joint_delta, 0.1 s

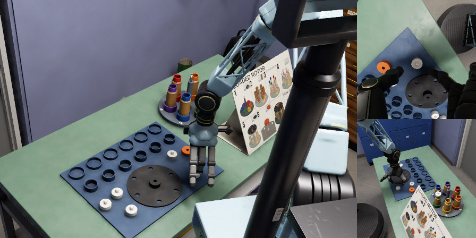R joints 18 45 31 126 -59 25 -107, 562 76 949, 0 0 -100, -98 20 0, 65, tips 0 -45 175, 30 125 157, 0 43 178, -30 123 158. Torso joints 667. Camera -465 525 2007, 74 -26 -62, -25 -96 10

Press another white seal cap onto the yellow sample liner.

R492505490499490493509501t500500500m500500500r500502498
